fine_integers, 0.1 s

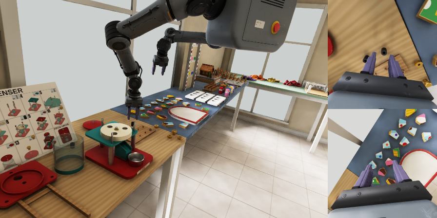R 626 27 280, 36 -10 -93, -25 -97 0, 57. L 416 283 59, -1 0 -100, -26 -96 0, 36. Base. Camera -614 739 550, 79 -51 -35, -50 -86 12
62636,2712,28042,30101,-3883,5885,5700,41645,28279,5912,-31108,4159,114,3639,0,0,0

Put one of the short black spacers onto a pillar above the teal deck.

62637,2703,28042,30100,-3884,5884,5700,41592,28150,5512,-31118,4155,113,3639,11,23,-2
